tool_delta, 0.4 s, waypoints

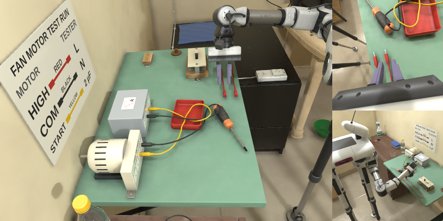R 146 575 801, -5 90 -43, -99 0 11, 22. Base. Camera 1485, -7 65 75, 99 11 0

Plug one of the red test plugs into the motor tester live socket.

R498499539501501499500
